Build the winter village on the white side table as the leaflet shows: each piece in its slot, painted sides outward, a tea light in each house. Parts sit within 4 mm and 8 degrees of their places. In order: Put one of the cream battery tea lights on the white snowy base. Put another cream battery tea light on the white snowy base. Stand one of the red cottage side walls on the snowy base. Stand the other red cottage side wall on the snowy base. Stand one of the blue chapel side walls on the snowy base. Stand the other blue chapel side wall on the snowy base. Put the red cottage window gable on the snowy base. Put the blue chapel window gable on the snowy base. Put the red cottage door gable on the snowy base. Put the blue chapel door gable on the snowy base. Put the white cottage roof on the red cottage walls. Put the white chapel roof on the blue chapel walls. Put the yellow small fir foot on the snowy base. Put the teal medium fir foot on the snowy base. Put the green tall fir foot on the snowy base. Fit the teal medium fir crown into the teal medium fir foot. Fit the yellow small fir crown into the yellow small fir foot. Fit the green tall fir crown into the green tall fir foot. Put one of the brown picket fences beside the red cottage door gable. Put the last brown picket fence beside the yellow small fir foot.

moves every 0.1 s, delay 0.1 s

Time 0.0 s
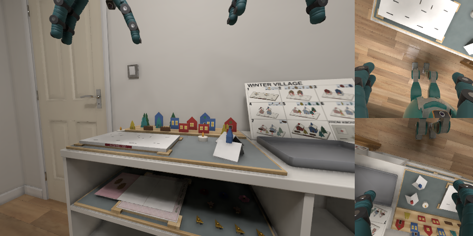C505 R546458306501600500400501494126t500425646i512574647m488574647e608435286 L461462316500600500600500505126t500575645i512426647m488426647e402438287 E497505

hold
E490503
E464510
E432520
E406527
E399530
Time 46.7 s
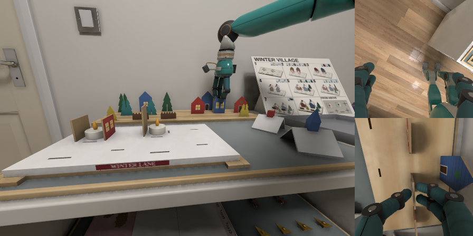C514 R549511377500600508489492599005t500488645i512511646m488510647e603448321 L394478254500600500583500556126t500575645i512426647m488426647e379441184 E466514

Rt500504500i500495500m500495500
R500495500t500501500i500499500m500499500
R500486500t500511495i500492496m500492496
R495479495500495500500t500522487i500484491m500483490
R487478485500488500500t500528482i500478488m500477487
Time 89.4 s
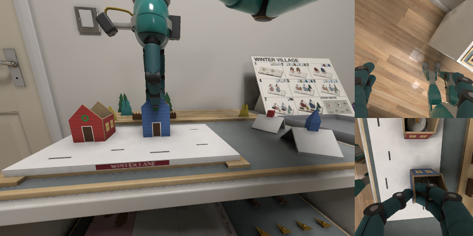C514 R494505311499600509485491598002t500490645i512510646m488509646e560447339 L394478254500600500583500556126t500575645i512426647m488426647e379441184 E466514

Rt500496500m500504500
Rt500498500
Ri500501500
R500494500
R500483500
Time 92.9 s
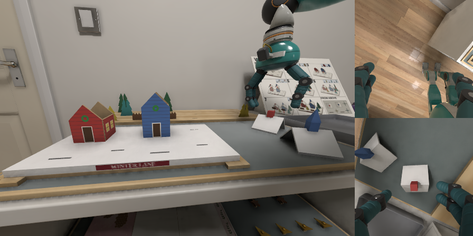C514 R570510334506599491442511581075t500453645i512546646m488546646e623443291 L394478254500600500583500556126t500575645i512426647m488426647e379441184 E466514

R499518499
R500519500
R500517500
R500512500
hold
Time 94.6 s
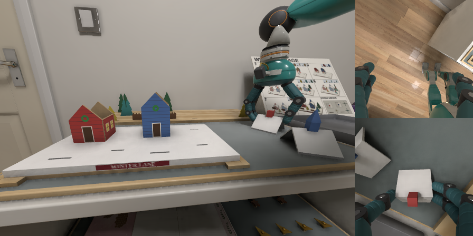C514 R570520333506599491442511581058t500463645i512537646m488537646e622443293 L394478254500600500583500556126t500575645i512426647m488426647e379441184 E466514

R500484500t500509499i500494500m500494500
R497474499t500513498i500492499m500492499e503503496
R493466498i500492499m500492499e501504500
R483464496500502500500t500512498i500490499m500490499
R468466494500505500500
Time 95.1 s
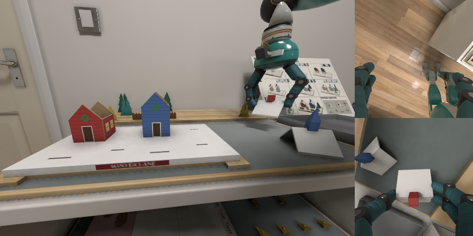C514 R567507333506599492442510581055t500465645i512537647m488537647e622443292 L394478254500600500583500556126t500575645i512426647m488426647e379441184 E466514

R453473491499506500500
R441482488499508500500
R435487486499509500500
R433489486499509500500
R434489486499509501500e447502549
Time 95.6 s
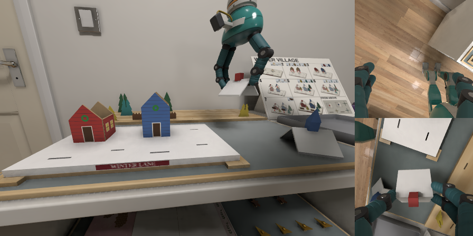C514 R539495327506599491454511588055t500464645i512536647m488536647e610444312 L394478254500600500583500556126t500575645i512426647m488426647e379441184 E466514

R434489486500509501500e441500543
R434489485500510500500e437496536
R434490485500510500500
R434489486500509501500
R434489486500509501500
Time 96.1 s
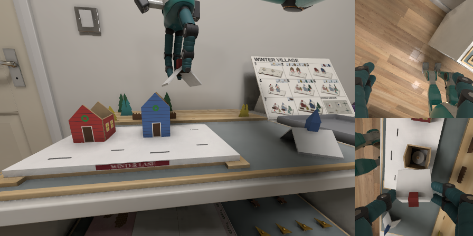C514 R502489320504599490470510595055t500464645i512536647m488536647e576443335 L394478254500600500583500556126t500575645i512426647m488426647e379441184 E466514

R435491486500509501500
R436493486500509501500
R442502488500508501500e443496495
R453516490500506500500
R468527494500504501500
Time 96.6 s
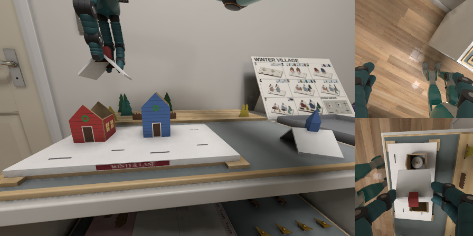C514 R469487313502599489485511598055t500464645i512536647m488536647e540441338 L394478254500600500583500556126t500575645i512426647m488426647e379441184 E466514

R482533497500503501500
R493531500
R498527500
R500518500
R501508500
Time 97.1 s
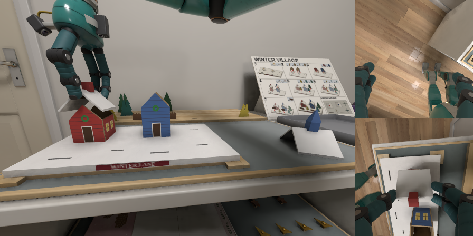C514 R461503312502599489489511599055t500464645i512536647m488536647e531448338 L394478254500600500583500556126t500575645i512426647m488426647e379441184 E466514

hold
hold
R501501500503500501500
R501501499505499501500
R501501499504499500500
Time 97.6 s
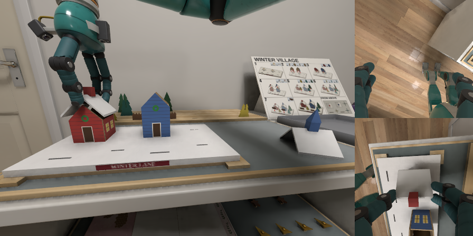C514 R462504312501600492489508599055t500464645i512536647m488536647e532449338 L394478254500600500583500556126t500575645i512426647m488426647e379441184 E466514

R501501500503500500500
R501504500
R500506500
R500507500
R500505500
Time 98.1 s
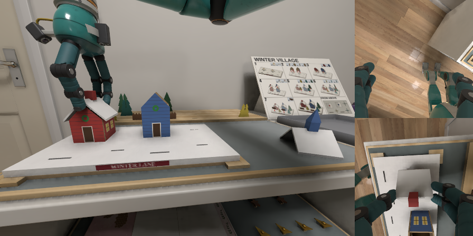C514 R462506312501600496488504599055t500464645i512536647m488536647e531449338 L394478254500600500583500556126t500575645i512426647m488426647e379441184 E466514

R500503500
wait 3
Rt500508499i500493499m500493499
Rt500503500i500497500m500498500
Rt500499500i500501500m500501500
Rt500498500i500502500m500502500
Rt500497500i500503500m500503500
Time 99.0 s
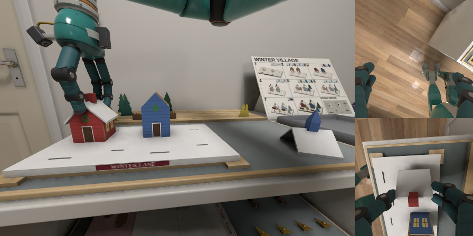C514 R462507312501600496488504599058t500463646i512538647m488538647e531450338 L394478254500600500583500556126t500575645i512426647m488426647e379441184 E466514

Rt500496500i500504500m500504500
Rt500494500i500505500m500505500
hold
hold
hold
R500498500
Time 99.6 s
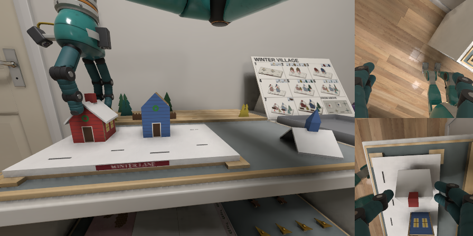C514 R462507312501600496488504599069t500456646i512543647m488543647e531450338 L394478254500600500583500556126t500575645i512426647m488426647e379441184 E466514

R500491500e499493498
R501483500e501487497
R510477504501500500500
R522475508
R537478513501500500500
